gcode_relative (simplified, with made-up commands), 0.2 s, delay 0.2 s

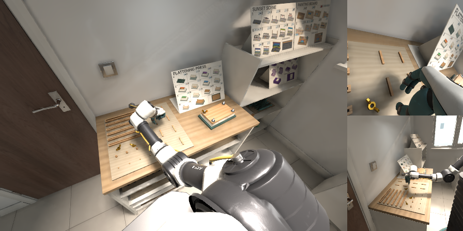R 556 -335 70, 0 0 -100, 47 -88 0, 26, tips 15 26 124, 24 67 125, 6 68 125, -10 40 67, -21 39 59. Base. Head -40 46. Camera 56 -55 707, 53 -44 -72, -64 -77 0

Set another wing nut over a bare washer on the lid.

G91 G1 X3.2 Y8.9 Z-2.3 A0.1 B0.2 C-0.2 S26.2
